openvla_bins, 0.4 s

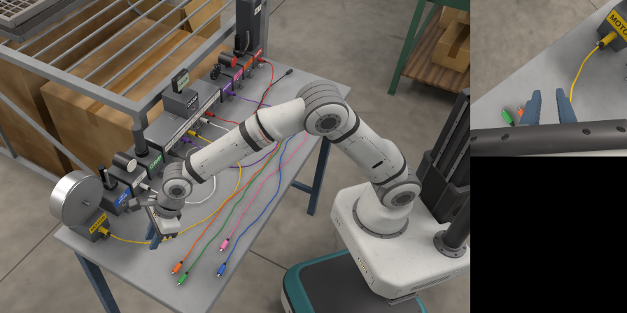R -220 223 1177, -38 74 55, -45 -67 59, 22. Base. Camera 1956, 0 -67 -75

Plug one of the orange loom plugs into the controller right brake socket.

160 140 126 128 90 85 52 128 128 128
